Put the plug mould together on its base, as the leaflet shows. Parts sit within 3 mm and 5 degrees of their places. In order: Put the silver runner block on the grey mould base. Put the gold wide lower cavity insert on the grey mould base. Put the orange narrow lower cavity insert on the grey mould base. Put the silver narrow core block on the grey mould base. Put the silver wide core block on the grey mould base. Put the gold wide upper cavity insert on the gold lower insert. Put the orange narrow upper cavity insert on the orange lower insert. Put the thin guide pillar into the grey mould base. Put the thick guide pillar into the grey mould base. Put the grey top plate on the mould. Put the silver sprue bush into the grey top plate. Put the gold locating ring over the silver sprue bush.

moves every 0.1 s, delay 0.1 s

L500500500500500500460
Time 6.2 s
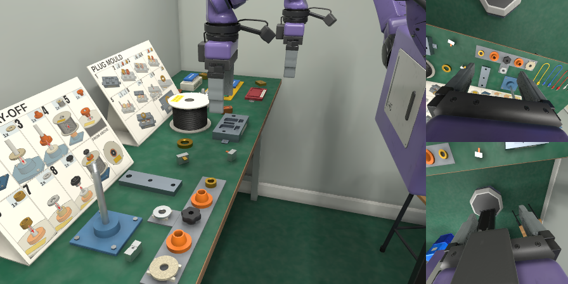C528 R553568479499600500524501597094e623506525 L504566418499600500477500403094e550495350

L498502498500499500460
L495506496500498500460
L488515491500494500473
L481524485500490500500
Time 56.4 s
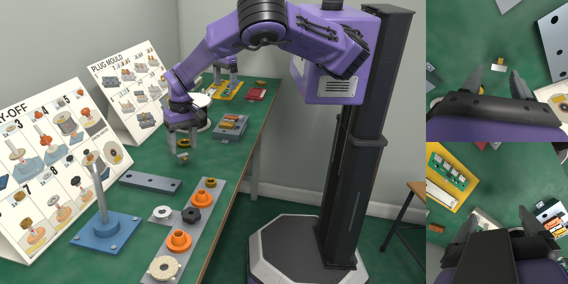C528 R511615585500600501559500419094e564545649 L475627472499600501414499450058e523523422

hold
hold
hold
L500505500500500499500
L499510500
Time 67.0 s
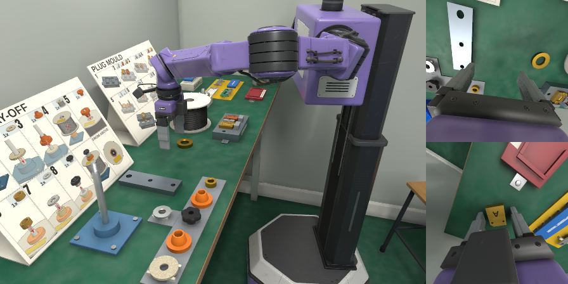C528 R559637658500600500409500459058e638567631 L469614466501600500530499595094e527538410

hold
R501500500500500500460
R501500500500500500460
R501500500500500500460
R500500500500500500490
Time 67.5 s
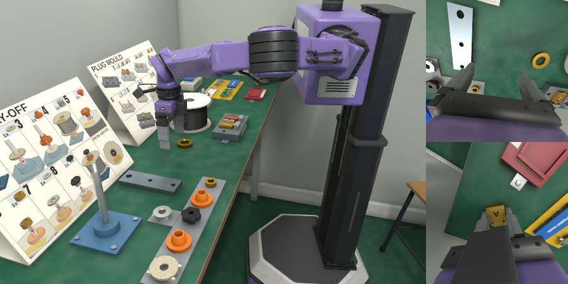C528 R560637658500600500409500459035e638567631 L469614466501600500530499595094e527538410

R500499500500500500490
R500495500500500500490
R500488500
R499478500
R499470500
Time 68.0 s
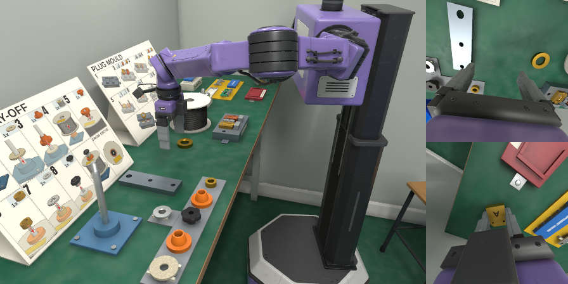C528 R560636658500600500409500459035e638566631 L469614466501600500530500595094e527538410

R499471500
R500477499e501495500
R500487500
hold
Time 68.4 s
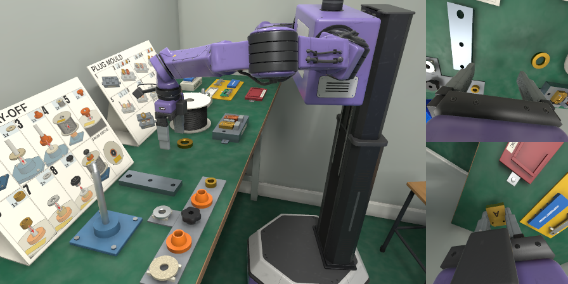C528 R559627658500600500409500459035e639563632 L469614466501600500530499595094e527538410

R500498500
hold
hold
R495496497
R488492494500499500500
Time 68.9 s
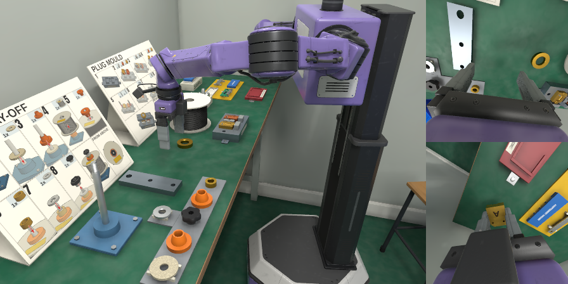C528 R559625659500600500409500459035e639563631 L469614466501600500530500595094e527538410

R473489487500498500500
R459489480500496500500
R447493470500495500500
R443496463500494500500
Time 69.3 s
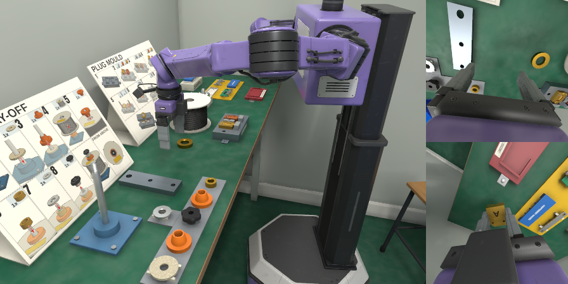C528 R552623655500600500410500457035e634561636 L469614466501600500530500595094e527538410

R444497456500492500500
R448496452500491501500
R454496447500490501500
R460497442499489501500
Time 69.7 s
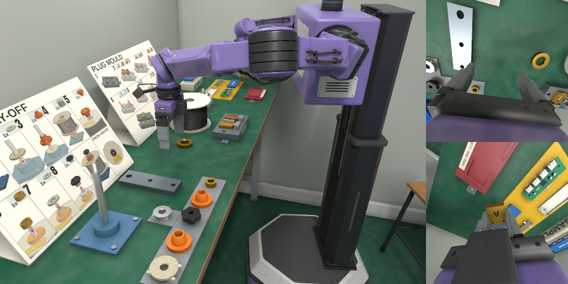C528 R533622642501600500414501450035e616558647 L469614466501600500530500595094e527538410

R466497438499488501500
R472497434499487500500
R477497430500486500500
R483497427500486500500
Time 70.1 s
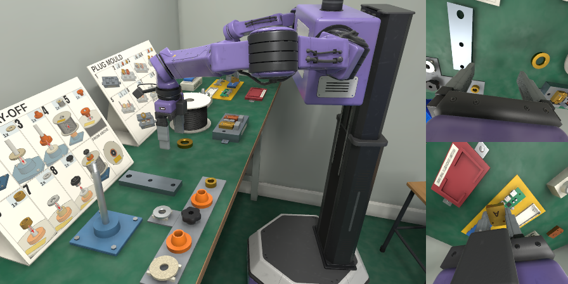C528 R521621622501600500421500439035e598555653 L469614466501600500530500595094e527538410

R488497426500485501500
R493498425499486501500
R498498426499486501500
R502497427499486500500
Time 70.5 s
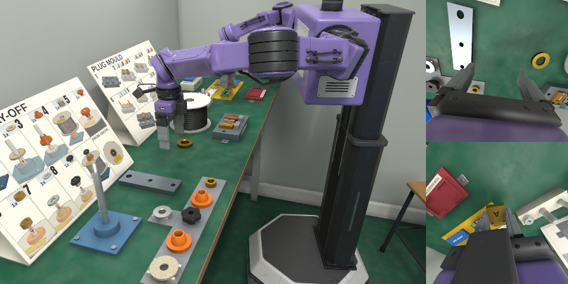C528 R515620598501600501432501427035e577551653 L469614466501600500530500595094e527538410

R504497428499486500500
R504497428499486500500
R503498427499487500500e433490459
R502498426499488500500e435492452
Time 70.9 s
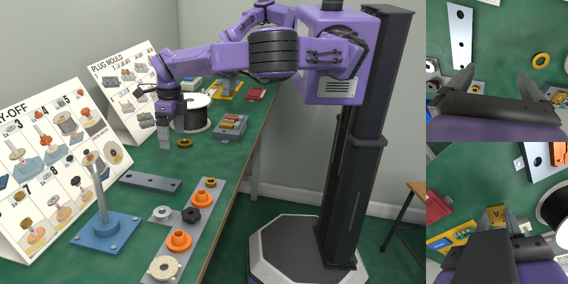C528 R516620573501600500445501417035e554547645 L469614466501600500530500595094e527538410

R501498427499488500500e440495447
R500497429499489501500e447495443
R497497429499489501500e453497440
R494497430499490500500e459499437
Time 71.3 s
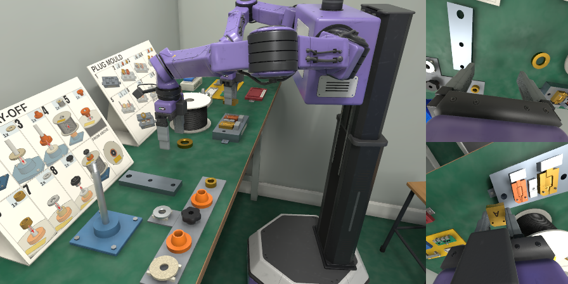C528 R516619549501600501457501410035e533544629 L469614466501600500530500595094e527537410

R491499434499492500500e467502438
R489503441499494500500e475505445
R491508458499496501500
R494510476499497501500
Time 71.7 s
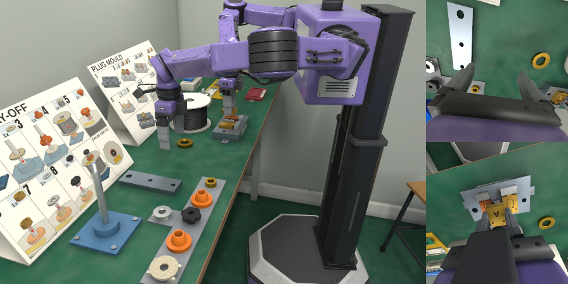C528 R513620527501600501466501406035e521544608 L469615466501600500530500595094e527538410

R497509491
hold
hold
hold
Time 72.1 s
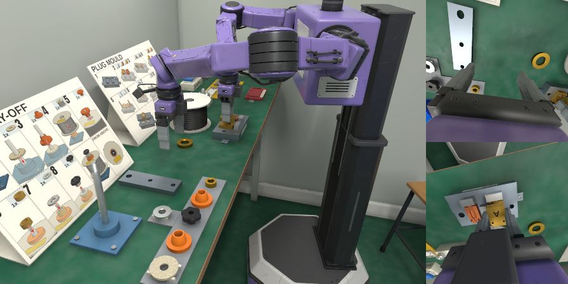C528 R512623521501600500469500405035e518546602 L469614466501600500530500595094e527538410

hold
R498501500
R497503501
R497507501
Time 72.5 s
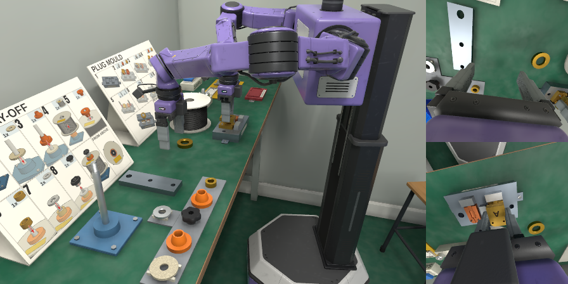C528 R512623520500600500469500405035e518547602 L469614466501600500530499595094e527538410

R498509500
R500509500
R500507500
hold
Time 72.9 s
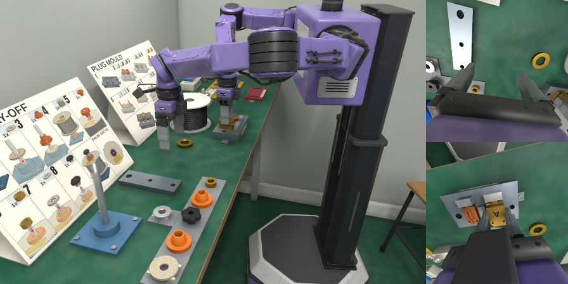C528 R511626521501600500469500405035e518548601 L469614466501600500530499595094e527538410

R500502500
hold
hold
R500501500500500500514
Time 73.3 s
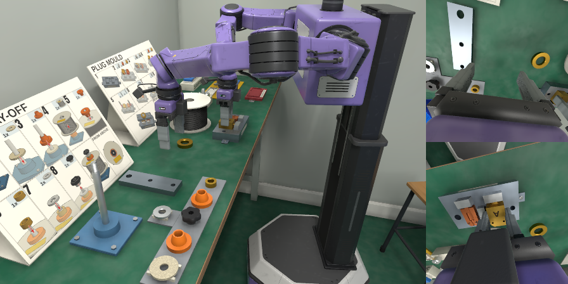C528 R511626521500600500469500405035e518548601 L469614466501600500530499595094e527538410

R500501500500500500509
hold
hold
R501496500
R500490500e501497503
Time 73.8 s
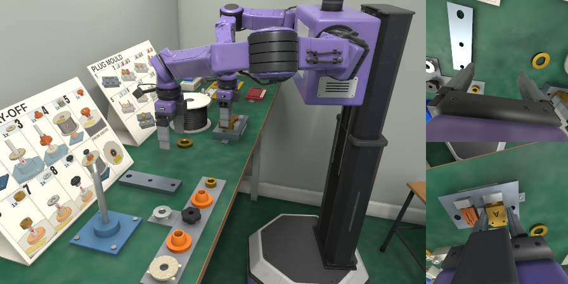C528 R511627521500600500469500405044e518549601 L469614466501600500530499595094e527538410

R499479503500501500500e502490506
R498467508500503500500e505482511
R497460520500506500508e510475522
R495461535500509500500e516476535
